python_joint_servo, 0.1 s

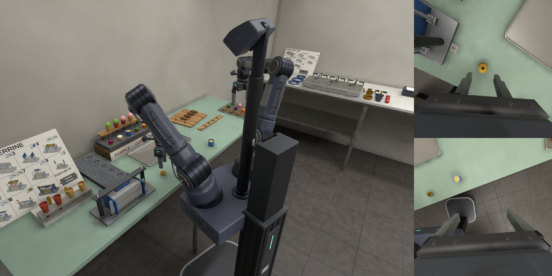R joints 7 5 -11 88 -18 81 -16, 387 -407 315, 0 0 -100, 0 -100 0, 110. L joints 1 36 15 114 -43 45 87, 410 140 80, 0 0 -100, 65 -76 0, 50. Torso joints 580. Base. Camera -572 696 888, 65 -57 -50, -65 -76 3
right.servo_j([0.117, 0.086, -0.199, 1.534, -0.319, 1.420, -0.283])
right.gripper.move(0.110)
left.servo_j([0.018, 0.626, 0.268, 1.988, -0.752, 0.777, 1.521])
left.gripper.move(0.050)
torso.move(0.580)
base.move(0.000, 0.000, 0.000)

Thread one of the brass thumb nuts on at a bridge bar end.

left.servo_j([0.017, 0.634, 0.263, 1.989, -0.758, 0.769, 1.526])
